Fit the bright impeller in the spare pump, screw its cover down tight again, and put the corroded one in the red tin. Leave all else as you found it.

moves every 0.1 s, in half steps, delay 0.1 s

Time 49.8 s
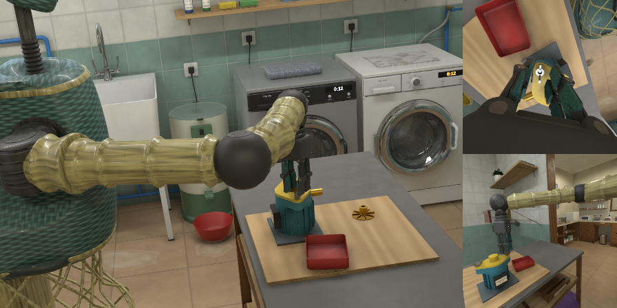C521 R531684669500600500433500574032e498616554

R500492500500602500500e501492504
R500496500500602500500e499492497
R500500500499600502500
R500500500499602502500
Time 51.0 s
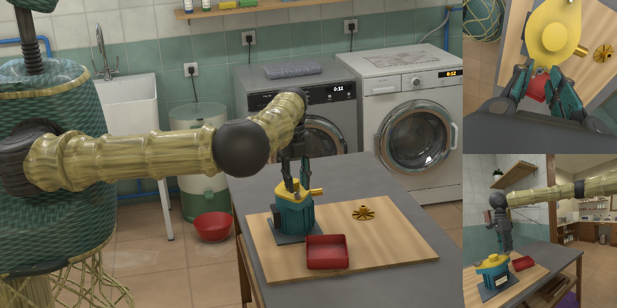C521 R532683669500600500600500503032e498610555

R497500501500600500500
R499498502502602501500e499490502
R499498502502602501500
R500500500500602500500e499492502
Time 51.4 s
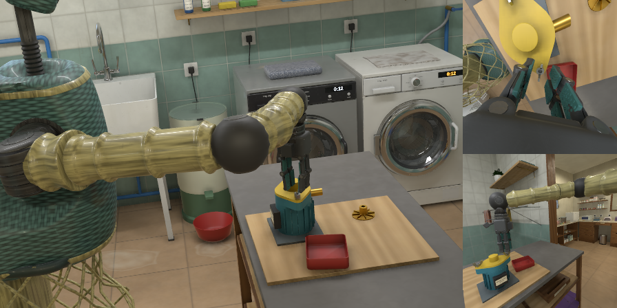C521 R531683669500600500575500433032e497608555

R500500500500602500500
R500500500500600500500
R500498500500602500500e499490502
R499500502500602500500
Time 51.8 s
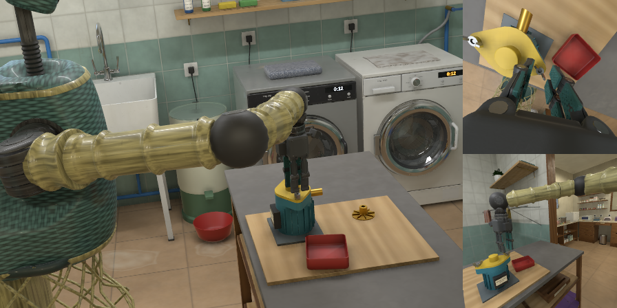C521 R532683669500600500508500400032e497606556

R500500500500600500500
R500498500500602500500e499486504
R500498500500602500500
R500500500500602500500
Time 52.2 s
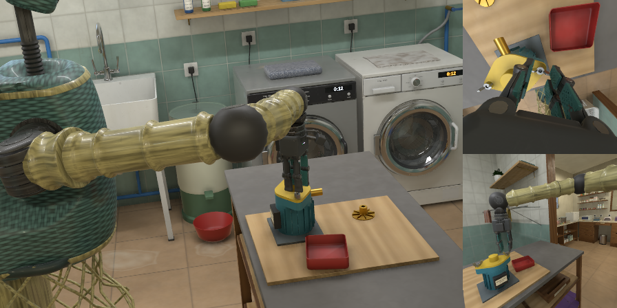C521 R532683669501600500437500422032e497603556

R500504500500602500500e499492502
R499508502502602501500
R498516499502586501500
R500520500500564500500
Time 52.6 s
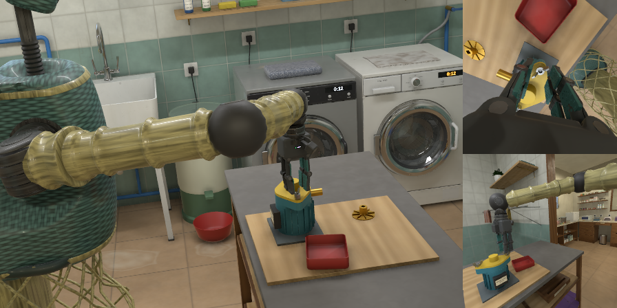C521 R532684669500600500402501483032e497601557

R499518502500540500500
hold
hold
hold
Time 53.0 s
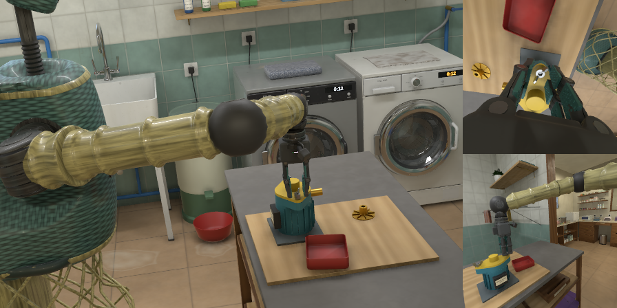C521 R532687669501600500400501500032e497601557

R498500499500496500468
R498500499500486500500
R500500500500452500500
R500500500498416499500e503516499
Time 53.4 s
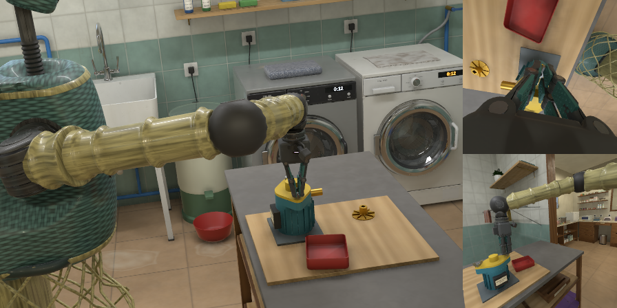C521 R532687669500600501401501484003e497601557

R500500500498400499500
R500500500500398500500
R500500500500398500500e501516496
R500500500498398499500
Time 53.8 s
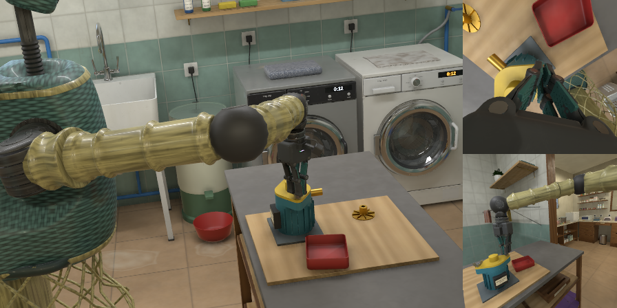C521 R531687669500600500439500421003e497605556

R500500500500398500500
R500500500500398500500e501514496
R500500500500398500500
R500500500500398500500
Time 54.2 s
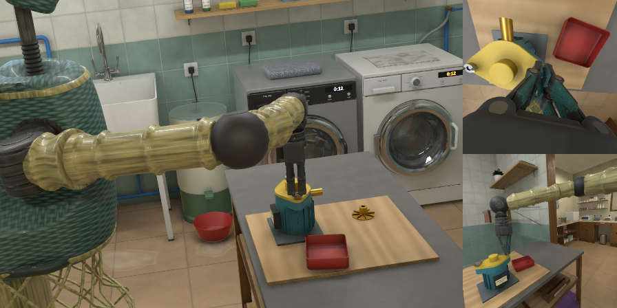C521 R531687668500600500510500401003e498607556

R500500500501398498500e501512498
R500500500500398500500
R500500500500398500500
R499500502500398500500e500514494
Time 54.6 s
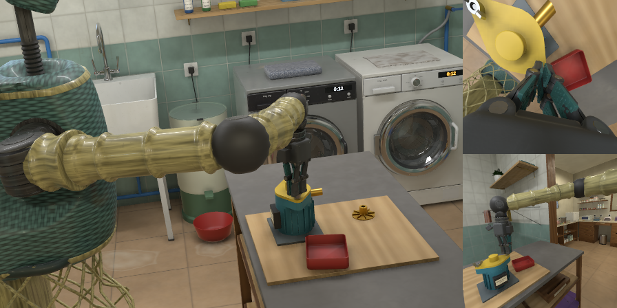C521 R531687668500600500576500435003e498609555

R499500502500398500500
R499500502500400500500
R499500502500398500500
R499500502500398500500e501514498
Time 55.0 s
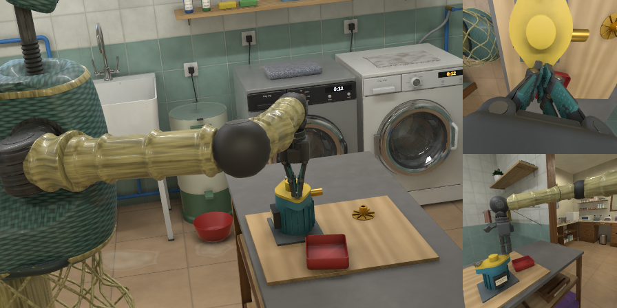C521 R532687668500600500600500505003e498611555

R499500502500398500500
R499500502500398500500
R499500502500398500500
R497500501500398500500e499510496
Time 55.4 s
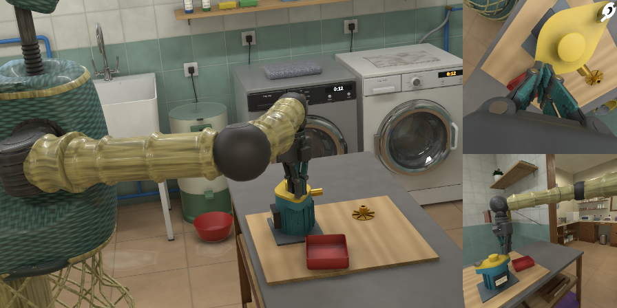C521 R532687668500600500569500572003e498613555

R497500501500398500500
R497500501500398500500
R497500501500396500500e501512498
R497500501500398500500
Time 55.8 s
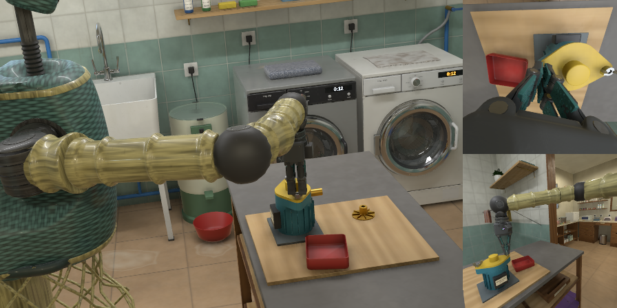C521 R532687669501600500500500600003e498615555

R497500501500398500500
R498500499500398500500e500506500
R498500499500398500500
R498500499500398500500e499510496
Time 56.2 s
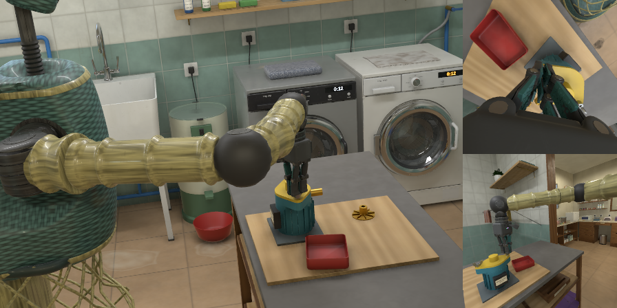C521 R532687669500600500431500573003e498616554

R498500499500416500500
R498500499500458500500
R498500499500488500500
hold
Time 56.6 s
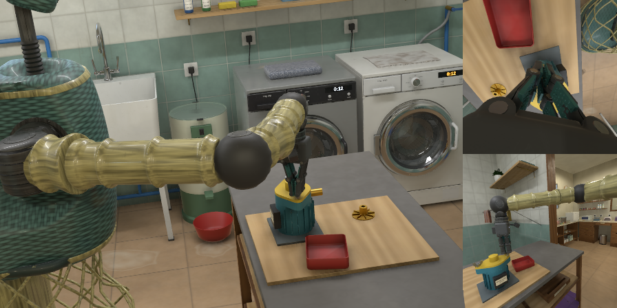C521 R532687669500600500409500541003e498617554

hold
R498498499500500500526
R498496499500506500500
R500488500500534500500
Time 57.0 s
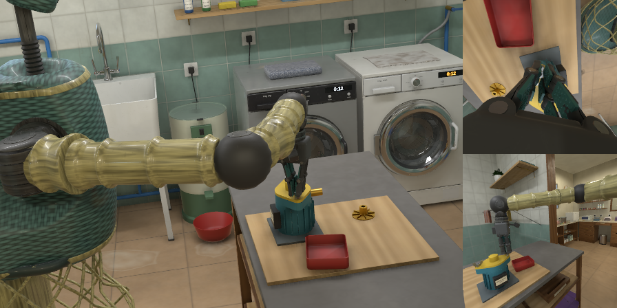C521 R531686669500600500409500542028e498616554

R500480500500566500500
R500480500499586502500e499488502
R500486500499596502500e501492504
R500492500500600500500e501492504
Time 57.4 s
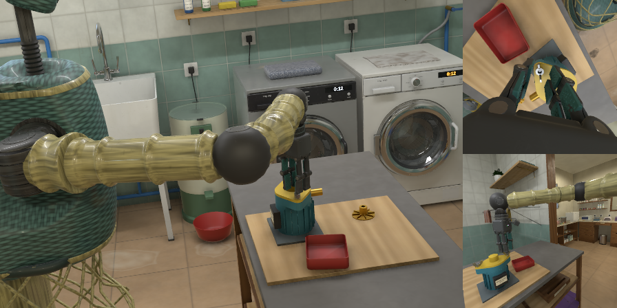C521 R531683668500600500448500585032e498614554

R500496500500602500500e499488502
R499500502500602500500
R499500502500602500500e501492504
R500498500500602500500
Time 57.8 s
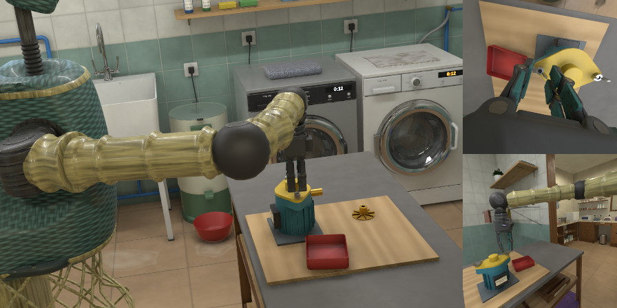C521 R532682669500600500522500598032e498611555

R500500500500602500500
R500500500500602500500e501494504
R497500501500600500500
R500500500500602500500
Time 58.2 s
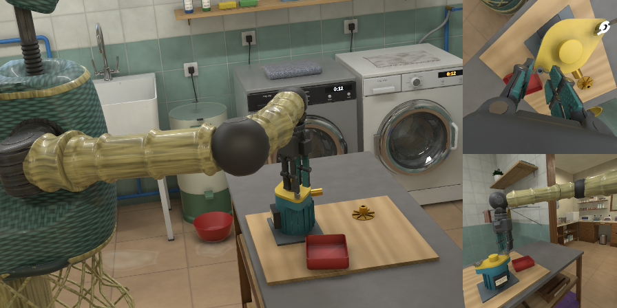C521 R531682669500600500583500556032e498609555

R500498500500602500500
R499498502500602500500e499494497
R499500502500600500500
R500502500500600500500
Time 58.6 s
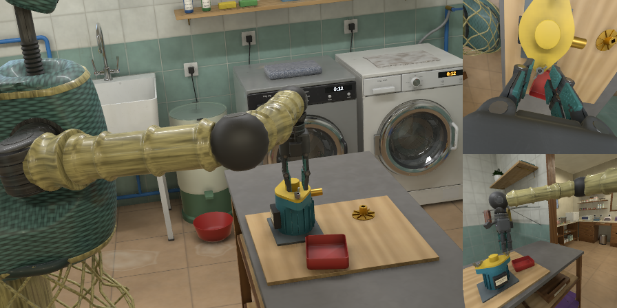C521 R531682669500600500599500483032e497607555

R500500500500600500500
R498498499500602500500e498490499
R500498500500602500500
R500500500500602500500
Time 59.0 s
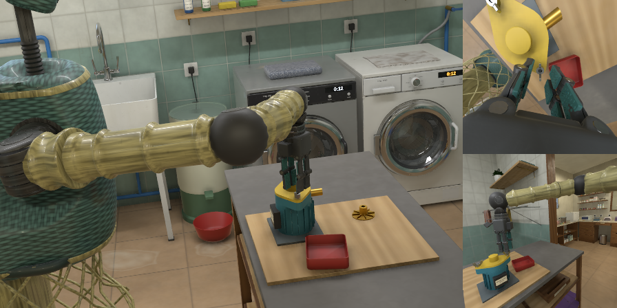C521 R531682668500600500560500420032e497604556

R499500502500602500500
R499500502500602500500e499488504
R500498500500600500500
R500498500500600500500
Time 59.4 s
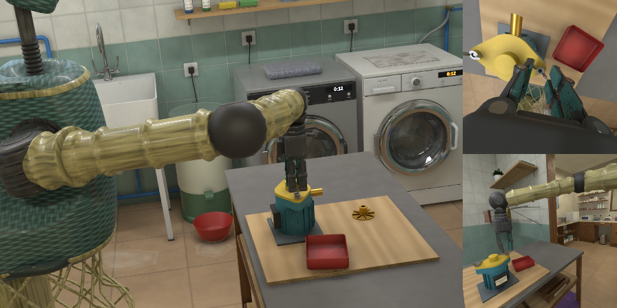C521 R531682669500600500489500401032e497601557

R500498500500602500500e497484501
R499500502500602500500
R500500500500602500500
R500504500500600500500e498484506
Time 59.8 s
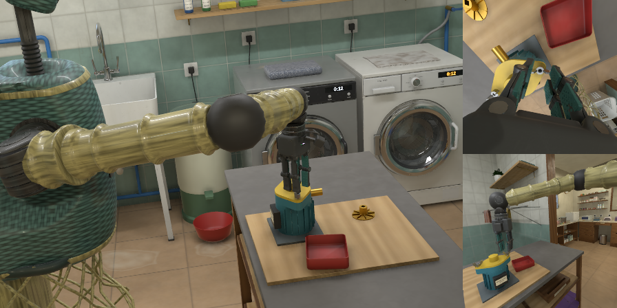C521 R532682669500600500423500436032e496597558

R498510499500600500500
R499516502500586500500
R499520502500566500500e502498507
R499516502500540500500e502504505
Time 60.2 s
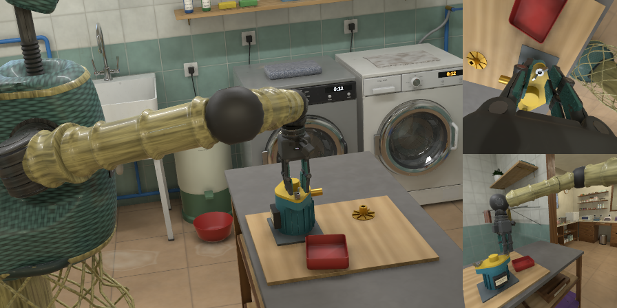C521 R531685669500600500400500494032e496595559

R500508500500516500500e502506501
hold
hold
R500500500500498500468
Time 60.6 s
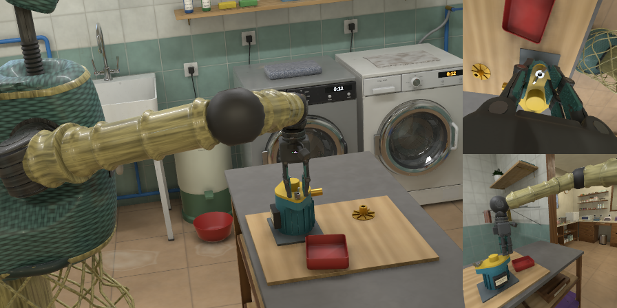C521 R532687669500600500400500501032e496596559

R499500502500496500500
R499500502500486500500
R499498502500452500500
R500498500500418500500
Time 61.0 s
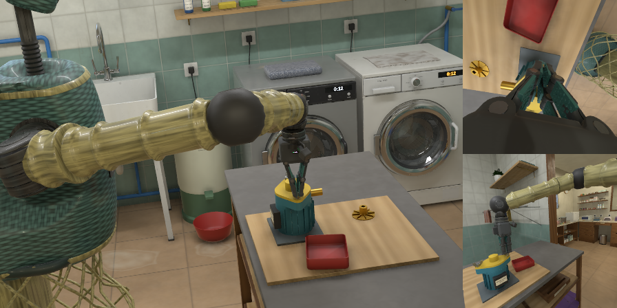C521 R532687669500600500401500484003e497596559

R500498500500402500500
R500498500500398500500e502518494
R500498500500398500500
R500498500500398500500e502520494
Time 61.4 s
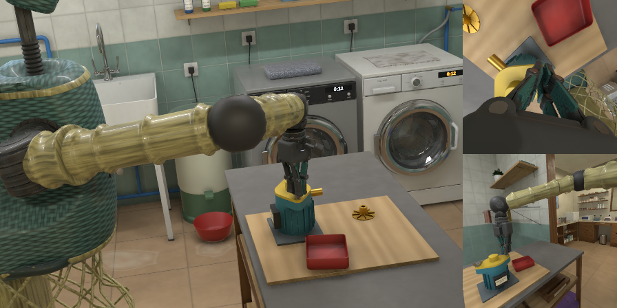C521 R531687669500600500438500422003e497600558

R500498500501398498500
R500498500501398498500
R500498500500398500500e503516499
R499498502500398500500
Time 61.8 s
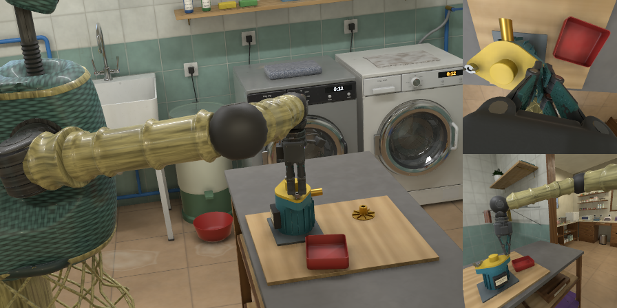C521 R531687668500600500509500400003e497603557

R499498502500396500500
R499498502500398500500
R499498502500398500500e501516496
R499498502502398501500
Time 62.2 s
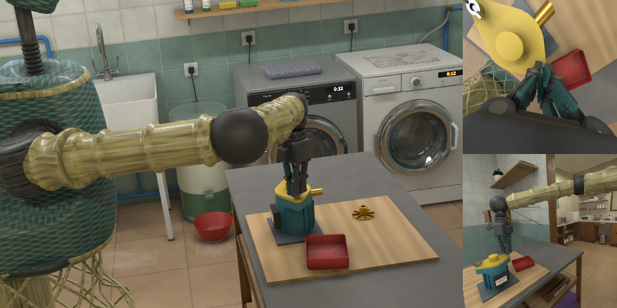C521 R531687668500600499575500434003e498606556

R499498502502398501500
R499498502500398500500
R499498502501398498500e500514494
R499498502502398501500
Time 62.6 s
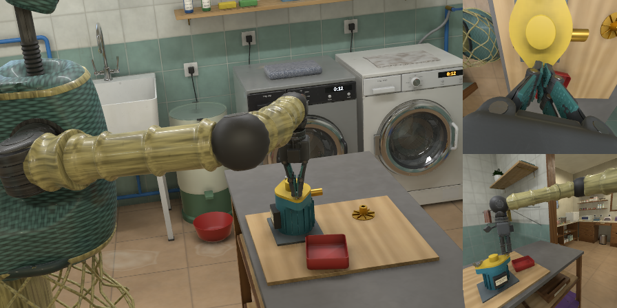C521 R532687668500600500600500504003e498609556

R499498502500398500500
R499498502500398500500e501512498
R499498502502398501500
R499498502500398500500
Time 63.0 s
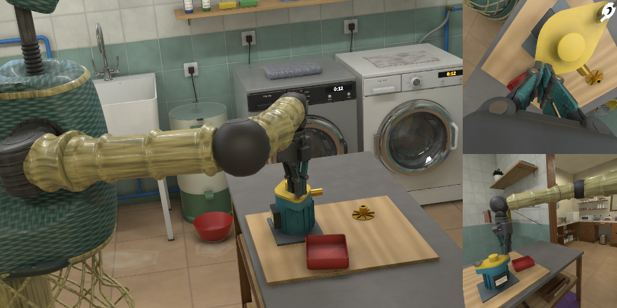C521 R532686668500600500569500572003e498611555

R497498501500398500500
R497498501500398500500e501512498
R497498501500398500500
R497498501500396500500
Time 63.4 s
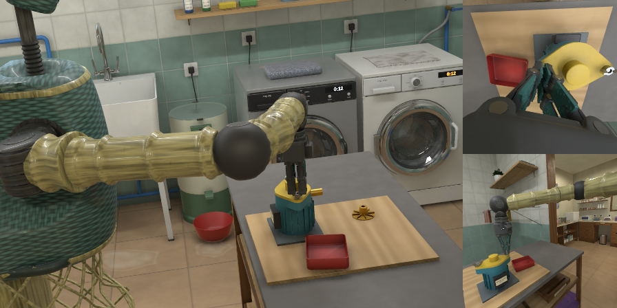C521 R532686669500600500501500600003e498613555

R497498501500398500500e501512498
R497498501500398500500
R497498501500398500500
R498498499500398500500
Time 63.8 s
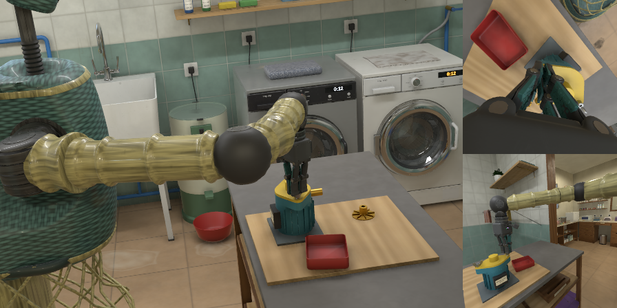C521 R532686669500600500431500573003e498614555

R498498499500418500500e501508503
R498498499500456500500
hold
hold
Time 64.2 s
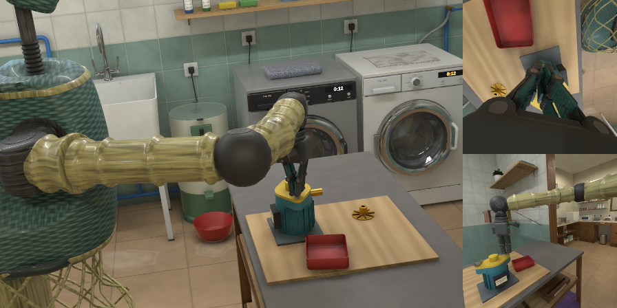C521 R532686669500600500409500542003e498615554

R498498499500500500526
R498494499500506500500
R498486499500534500500
R500482500499564502500
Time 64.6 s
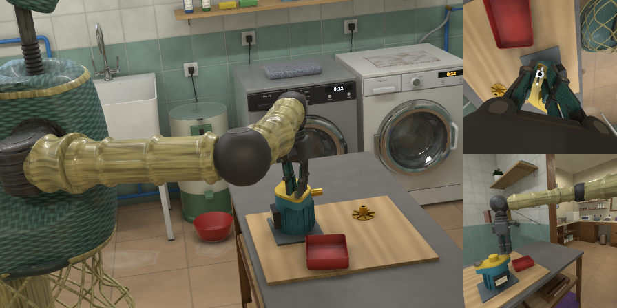C521 R531685668500600500414500551032e498614554

R499482502499586502500
R501486503500598500500e499488502
R500490500500600500500e499492502
R500496500500598500500e499490502
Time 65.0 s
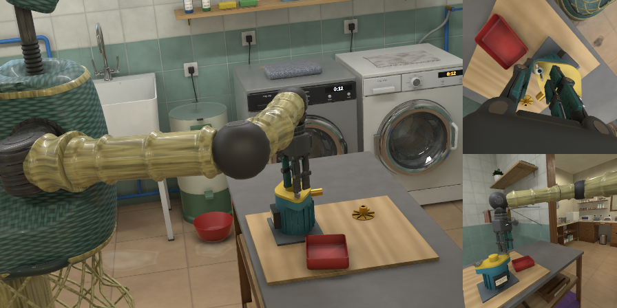C521 R531682669500600500465500594032e498611555

R500498500500598500500
R499500502500596500500
R500500500500596500500e501494504
R500500500500598500500
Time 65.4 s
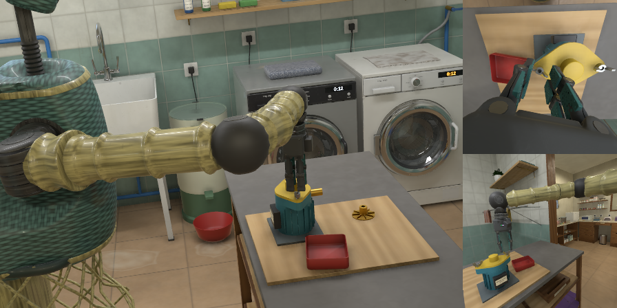C521 R531682669500600500536500593032e497609555

R500500500500598500500
R499500502500596500500e499492502
R499504502500598500500
R498510499500600500500
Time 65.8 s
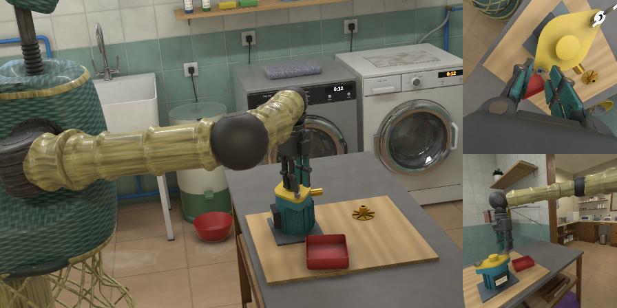C521 R531682669500600500590500545032e497607556

R500516500500582500500
R500522500500560500500
R500516500500534500500
Re501508498
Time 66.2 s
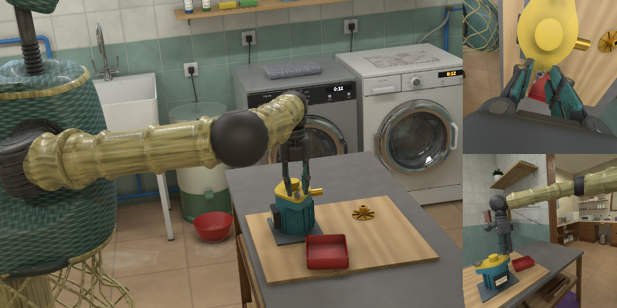C521 R532686669500600500600500499032e498606556

hold
hold
R500500500500496500468
R500500500500488500500
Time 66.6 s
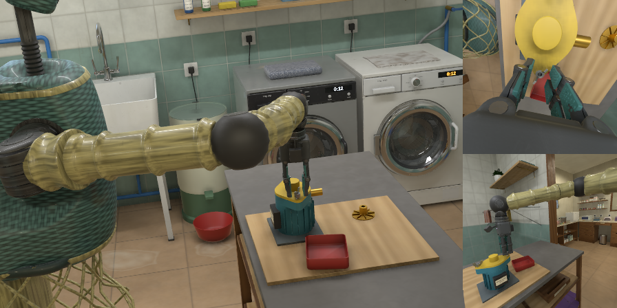C521 R532686668500600500600500500030e498607556

R498498499500470500500
R498496499500452500500
R498494499500442500500
R499494502500440500500
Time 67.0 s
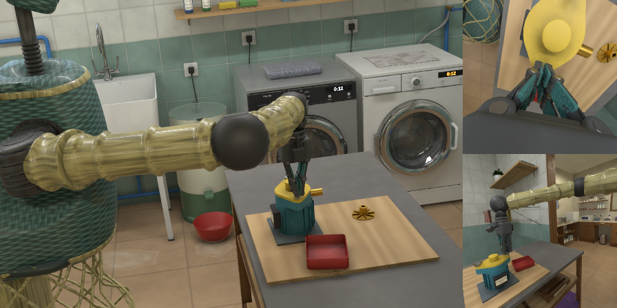C521 R531686668500600500595500530003e497607555

R499498502500460500500
hold
hold
hold
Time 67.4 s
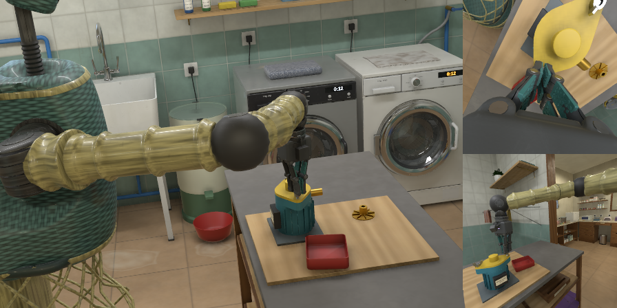C521 R531686668500600500588500547003e498607556

R500498500500500500526
R500496500500506500500
R500490500500534500500e500500500
R500486500500564500500
R500486500500586500500
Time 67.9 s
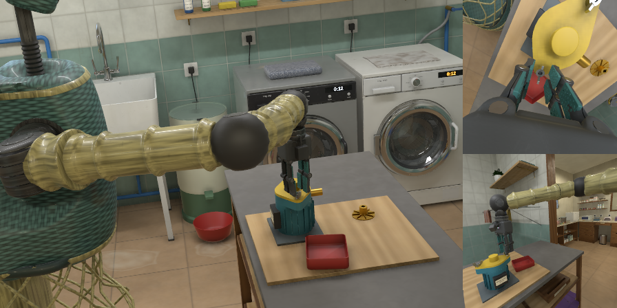C521 R531684668500600500595500531032e497607555

R497486501500596500500
R499490502500600500500e499484504
R500496500500598500500e499486504
R500502500500596500500
